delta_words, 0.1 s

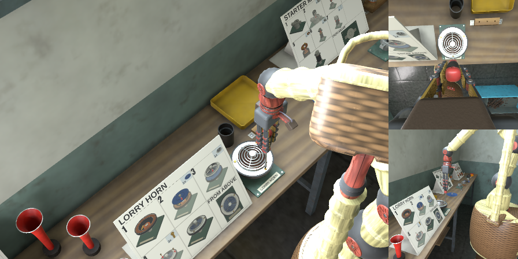R 136 1305 866, 0 100 0, 73 0 68, 30. Base. Camera 1552, -6 82 58, 100 7 0

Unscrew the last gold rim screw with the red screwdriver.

R right 1 down 1 ccw 21 close 30 B500500500
